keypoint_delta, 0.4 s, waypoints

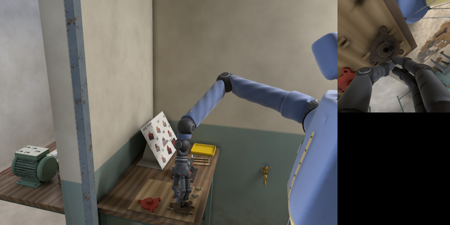R 65 800 1124, -4 90 -43, 51 -35 -79, 0, tips 0 -9 176, 15 9 178, -15 6 177. Base. Camera 882, 0 30 95, 100 -1 0

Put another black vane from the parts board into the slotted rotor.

R500482499501500501501500501t500502499i500497499m500499499 B500500500
